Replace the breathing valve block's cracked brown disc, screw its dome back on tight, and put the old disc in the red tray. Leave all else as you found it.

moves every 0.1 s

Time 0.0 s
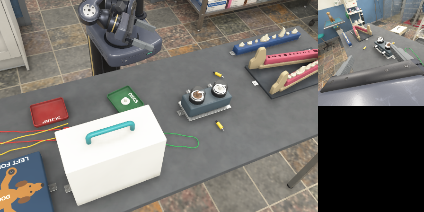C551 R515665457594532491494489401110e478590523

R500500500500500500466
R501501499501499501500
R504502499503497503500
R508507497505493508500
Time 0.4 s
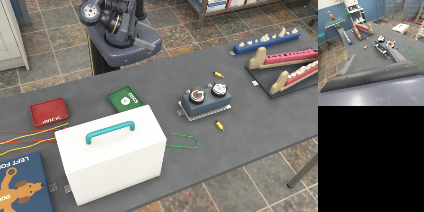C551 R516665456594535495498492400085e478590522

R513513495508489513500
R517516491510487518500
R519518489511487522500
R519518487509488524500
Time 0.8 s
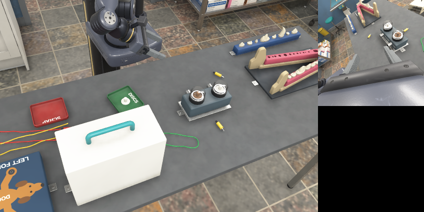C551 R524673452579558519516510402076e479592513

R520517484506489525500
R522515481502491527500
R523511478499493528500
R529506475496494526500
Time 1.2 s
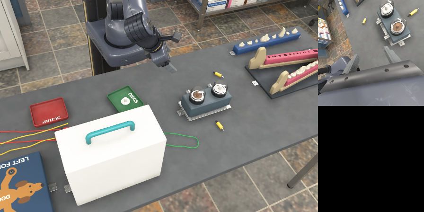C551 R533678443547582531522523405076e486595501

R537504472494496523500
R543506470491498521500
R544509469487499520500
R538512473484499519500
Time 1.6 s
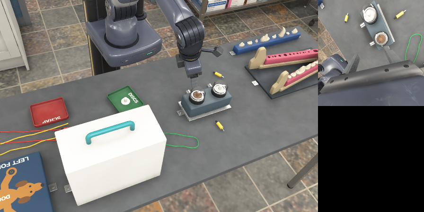C551 R551682429517597520519516403076e500602490

R526514480483500516500
R514513487484501511500
R504509493489500507500
R499505498494500503500
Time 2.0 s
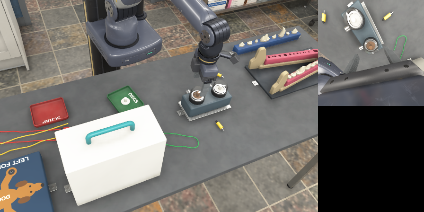C551 R557687424500600501517501402076e509605489

R498502499497500501500
hold
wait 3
R498499501
R497499502
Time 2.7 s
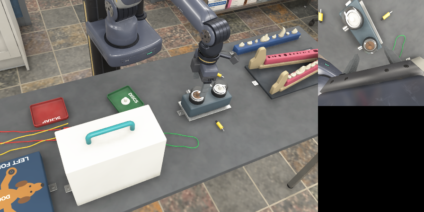C551 R557687424500600500517500401076e509605490

hold
hold
R500500500
R501504500
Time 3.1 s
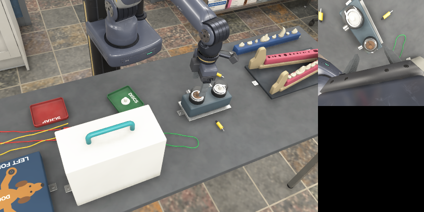C551 R556687424500600500517500401076e509605490

R501509501
R502517502
R503523502500499500500
R501527502
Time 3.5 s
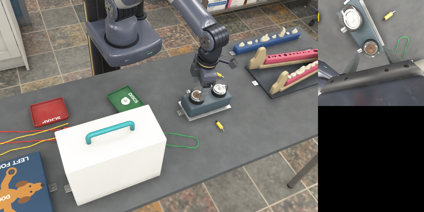C551 R558694425500600500518500402076e511606488

R500526501
R499519501
R499511500
R499504500
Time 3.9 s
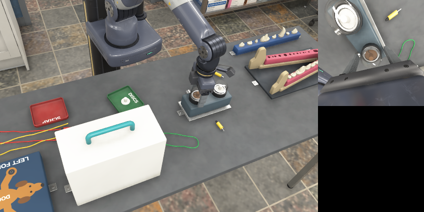C551 R558703425500600500518500402076e512608486

hold
hold
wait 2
R499500501500500500460
R499500501500499500460
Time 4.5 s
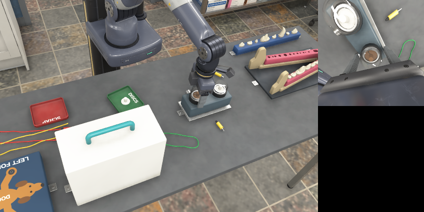C551 R558703425500600500518500402070e512608486

R499499500500498500460
R498499500500496500460
R498499500500490499460
R498499500500481500490
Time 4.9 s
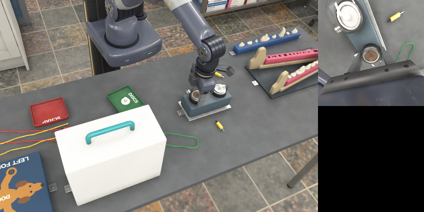C551 R558703425500600500528500404057e512608486

R498499501500465500490
R498499501501450500490
R498499500501444500500
R498500500501444500500
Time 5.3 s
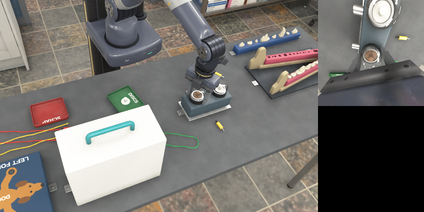C551 R558703425500600499585499447057e512608486

R498500500501444500500
R498500500501444500500
R498500500501444501500
R498500500501445501500
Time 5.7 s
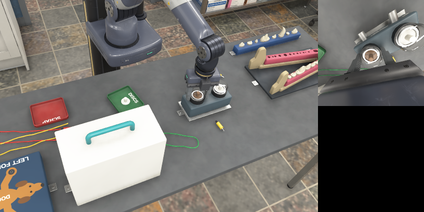C551 R558703425501600499596499527057e512608486

R498500500501443501500
R498500500501444501500
R498500500501444501500
R498500500501443501500
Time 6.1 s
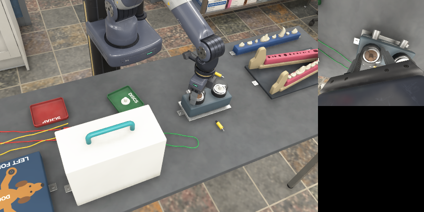C551 R558703425501600500545500589057e512608486

R499500500501444501500
R499500501501443501500
R499500501501444501500
R499500501501444500500
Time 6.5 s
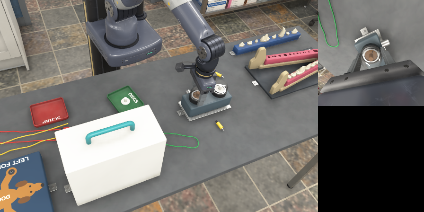C551 R558703425500600500463501593057e512608486

R498500501501445500500
R498500501501444501500
R498500501501444501500
R498501501501443501500
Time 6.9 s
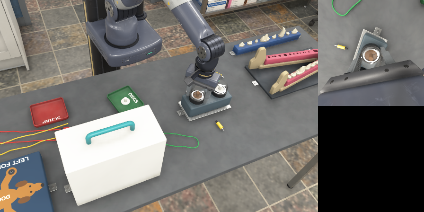C551 R558703425501600499406501535057e512608486

R498501501501444501500
R498501501501448501500
R498501501501468501500
R498501501501488501500
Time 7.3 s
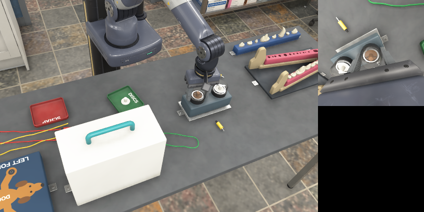C551 R558703425501600499403501476057e512608486

hold
hold
R498500501500502501510
R498500501500504501500
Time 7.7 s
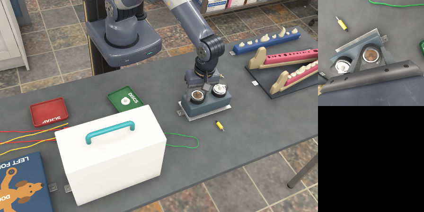C551 R557703425501600499403501477063e512608486

R499500501501510501500
R500498500500519501500
R499498500500535500500
R499499501500549500500
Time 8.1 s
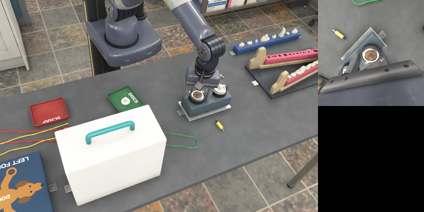C551 R557703425500600500401500516067e512608486

R499500501499555500500
R499499500499556500500
R499499500500557500500
R499499500500557500500
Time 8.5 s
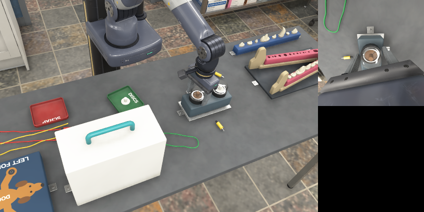C551 R558703425500600500446500584067e512608486

R499500501499555500500
R499499501499556500500
R499499501500556500500
R499499500500556500500
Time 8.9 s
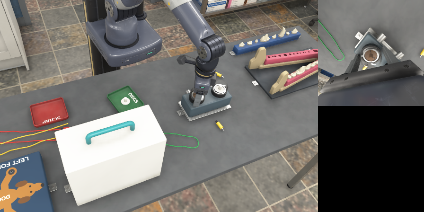C551 R558703425500600500526500596067e512608486

R499500500499556500500
R499499500499555500500
R499499501500556500500
R499499501500556500500
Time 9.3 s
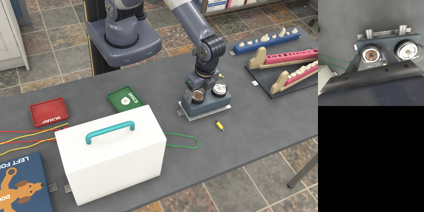C551 R557703425500600500589500546067e512608486

R499500500499557500500
R499499500499556500500
R499499501499556500500
R499499501499556500500
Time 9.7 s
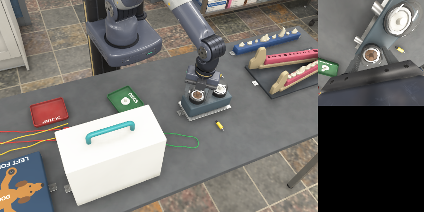C551 R557703425500600500594500465067e512608486

R499500501499556500500
R499500500499557499500
R499499500499557499500
R499499500500553500500
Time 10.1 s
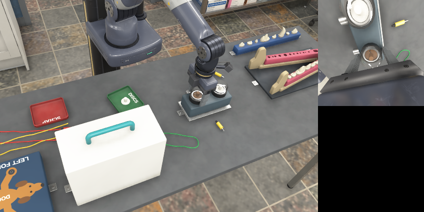C551 R557703425500600500536500407067e512608486

R500499501500533500500
R499499501500511500500
R499499501
hold
hold
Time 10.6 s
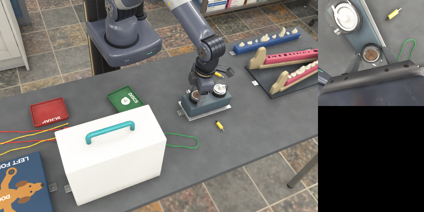C551 R558703425500600500518500402067e512608486

hold
R499499500500499500460
R499499500500496500460
R499499500500490500460
R499500501500481500490
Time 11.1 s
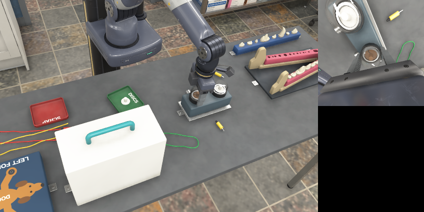C551 R558703425500600500525500403057e512608486

R499500501500466500490
R499500501501452500490
R499500501501445500500
R499500501501443500500
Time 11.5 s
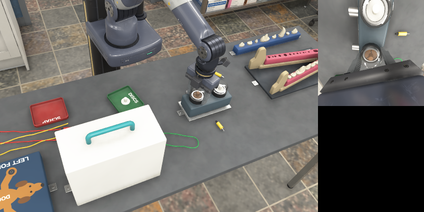C551 R558703425500600500578500437057e512608486

R499500501501443500500
R499500501501444500500
R498500501501444500500
R498500501501444501500
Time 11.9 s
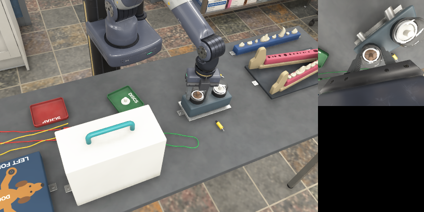C551 R558703425501600499599499517057e512608486

R498500501501444501500
R498500501501443501500
R498500501501444501500
R498500501501444501500
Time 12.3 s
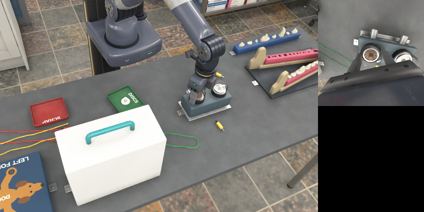C551 R558703425501600500554500584057e512608486

R498500501501443501500
R498500501501443501500
R498500501501444500500
R498501501501444500500
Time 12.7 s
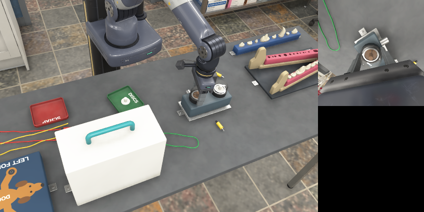C551 R558703425500600500474501597057e512608486

R498501500501443500500
R498501500501444501500
R498501500501445501500
R498501500501444501500
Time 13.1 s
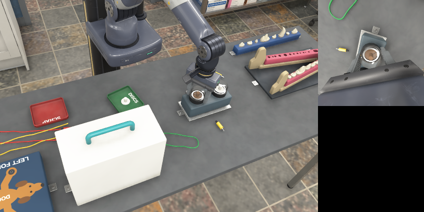C551 R558703425501600499411501545057e512608487

R498501500501443501500
R498501500501447501500
R498501500501466501500
hold
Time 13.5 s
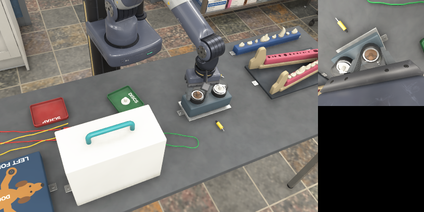C551 R558703425501600500403501477057e512608486

R498501500500498501500
hold
hold
R498501500500502501510
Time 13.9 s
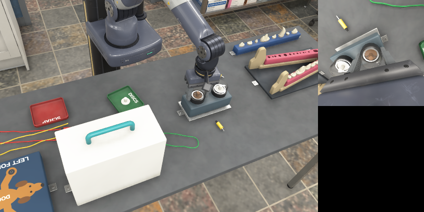C551 R558703425501600500403501475057e512608486

R498500500500505501500
R499500500500511501500
R500498500500519500500
R500498500499535500500
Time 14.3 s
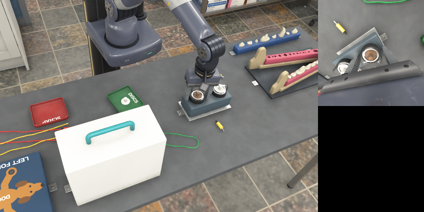C551 R558703425500600500400500491067e512608486

R499499500499549500500
R499499501499555500500
R499499500500556500500
R499499500500556500500
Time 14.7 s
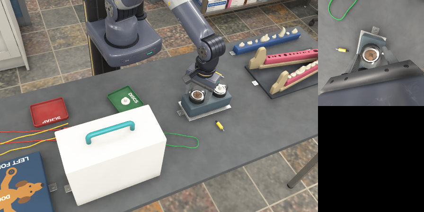C551 R558703425500600500422500563067e512608486

R499500500500556500500
R499499501499556500500
R499499501499557500500
R499499501499556500500
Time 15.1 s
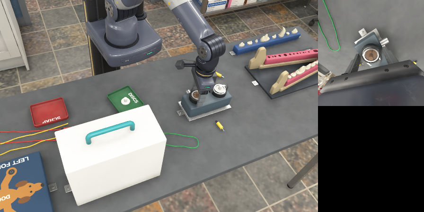C551 R558703425500600500495500600067e512608486

R499500500500556500500
R499499500500557500500
R499499500499556500500
R499499501499555500500
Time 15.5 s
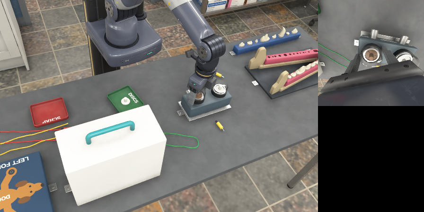C551 R557703425500600500571500570067e512608486

R499500501499555500500
R499500500500557500500
R499499500500557500500
R499499500499556500500
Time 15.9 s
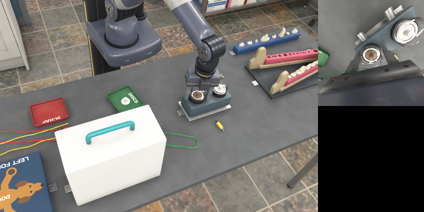C551 R557703425500600501600500495067e512608486

R499499501499557500500
R500499501499557500500
R499499500499557500500
R499500500499555500500
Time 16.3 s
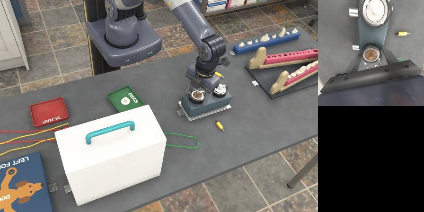C551 R558703425500600500562500422067e512608486

R499500501499551499500
R499499501499533499500
R499499501500513500500
hold
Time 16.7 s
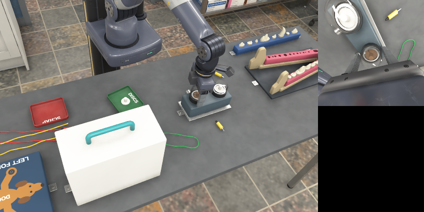C551 R557703425500600500517500402067e512608486

hold
R499499500
hold
R499499500
hold
R500499500
hold
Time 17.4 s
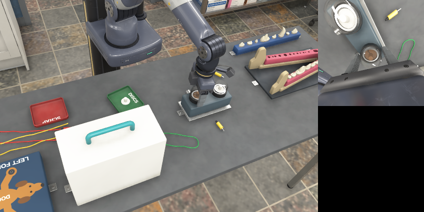C551 R558703425500600500518500402067e512608486

hold
hold
R499499501500499500460
R499499501500496500460
R499499500500489500460
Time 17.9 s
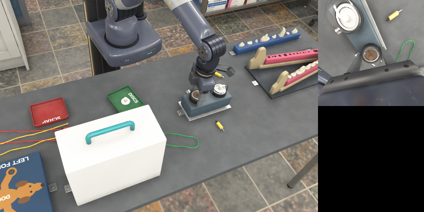C551 R558703425500600500522500402058e512608486

R499499500500481500460
R499499500500466500490
R499499500500452500490
R499499500501446500490
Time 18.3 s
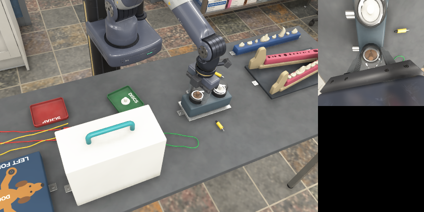C551 R558702425500600500571500430058e512608486

R499499500501444500500
R499500500501444500500
R499500500501443500500
R499500500501444500500
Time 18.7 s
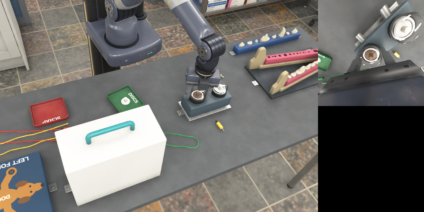C551 R558702425500600500600500506058e512608486

R499500500501443500500
R499500500501444501500
R499500500501444501500
R499500500501443500500
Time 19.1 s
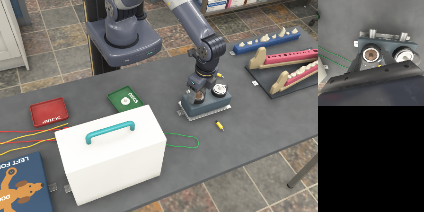C551 R558702425500600500562500579057e512608486

R499500500500444500500
R499500500500445500500
R499500500501443500500
R499500500501443500500
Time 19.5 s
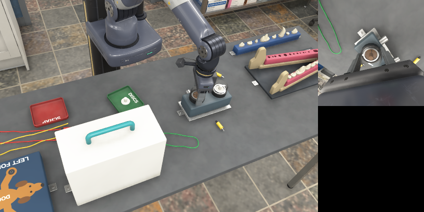C551 R558702425500600499484501599057e512608486

R499500500501444500500
R499500500501444500500
R499500500501444500500
R499500500501443501500
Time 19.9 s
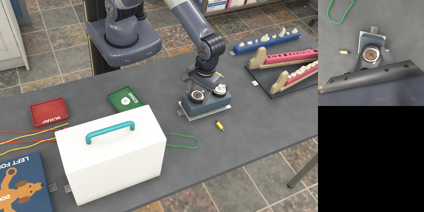C551 R558702425501600499416501554057e512608487

R499500500501444501500
R499501500501444501500
R499501500501448501500
R499501500501466501500
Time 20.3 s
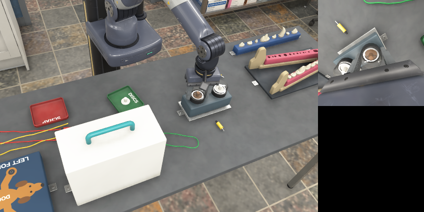C551 R558702425501600500402501480057e512608486

hold
R499501500500498501500
hold
R499501500500501501510
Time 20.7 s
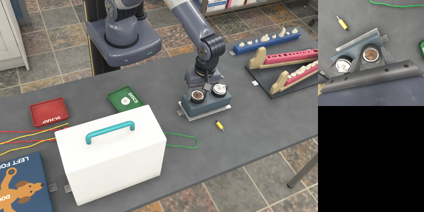C551 R558702425501600500403501475057e512608486

R499500500500502501509
R499500500500504501500
R499498501499510501500
R499498501499519500500
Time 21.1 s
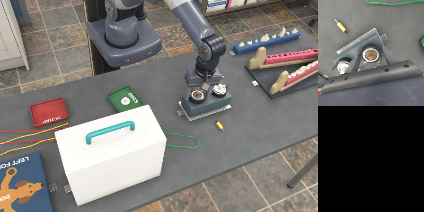C551 R558702425500600500401500486066e512608486

R499499501500535500500
R499499500500549500500
R499499500499555500500
R499499500499556500500
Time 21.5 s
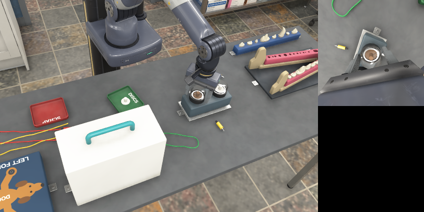C551 R558702425500600500416500555066e512608486

R499500501499556500500
R499500501499556500500
R499499501500557500500
R499499500500556500500
